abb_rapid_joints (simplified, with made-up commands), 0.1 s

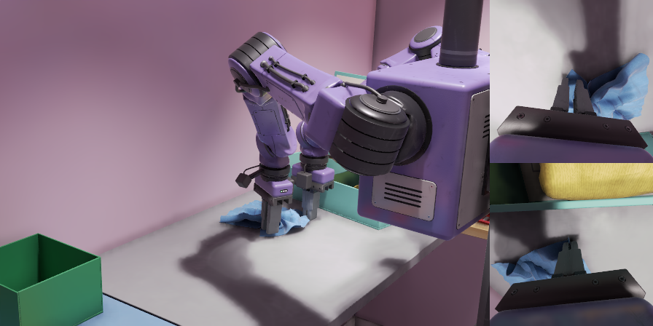R joints 106 43 45 104 -70 -63 -16, 477 -220 13, 2 0 -100, -100 1 -2, 3. L joints 108 -13 42 76 -41 -53 -31, 486 -73 22, 7 -3 -100, 91 -40 8, 14. Torso joints 758. Base. Camera -424 1126 625, 61 -74 -29, -77 -64 2
T_ROB_R: MoveAbsJ [105.8,43.0,44.8,104.4,-70.5,-62.5,-16.0], v10, fine, tool0;
T_ROB_R: g_MoveTo 2.7;
T_ROB_L: MoveAbsJ [107.8,-12.8,41.6,76.0,-41.4,-52.7,-31.0], v10, fine, tool0;
T_ROB_L: g_MoveTo 14.1;
Set_torso [758.4];
Set_base [0.0,0.0,0.0];

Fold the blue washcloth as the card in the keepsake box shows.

T_ROB_R: MoveAbsJ [105.3,42.9,44.8,104.0,-70.5,-62.2,-16.4], v20, fine, tool0;
T_ROB_R: g_MoveTo 5.1;
T_ROB_L: MoveAbsJ [107.3,-12.2,41.9,75.9,-42.0,-52.2,-32.9], v30, fine, tool0;
